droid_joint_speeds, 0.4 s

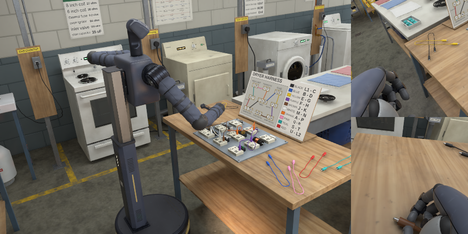R joints 27 30 -46 85 81 -65 -30, 433 -70 -11, -39 20 -90, 44 90 0, 1, tips 19 34 106, 19 55 108, 7 45 62, -10 43 55, -22 42 50. L joints 80 121 -84 123 119 -51 -12, 319 432 271, -6 -33 -94, -99 17 0, 13, tips 17 -27 106, 18 -67 108, 6 -44 74, -10 -40 66, -21 -39 60. Torso joints 817. Base. Camera -594 -1679 865, 42 82 -38, 87 -49 -8

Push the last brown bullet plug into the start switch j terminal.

[-0.28, -0.31, 0.61, 0.07, -0.44, -0.46, -0.06, 1.00, 0.003, 0.018, -0.015, 0.004, -0.015, -0.015, 0.000, 0.000, 0.000, 0.000, 0.000, 0.000, 0.000, 0.000, 0.000, 0.00, 0.00, 0.00, 0.00, 0.00, 0.00, 0.00, 0.86, 0.000, 0.000, 0.000, 0.000, 0.000, 0.000, 0.000, 0.000, 0.000, 0.000, 0.000, 0.000, 0.000, 0.000, 0.000, 0.000, 0.000, 0.000, 0.000]
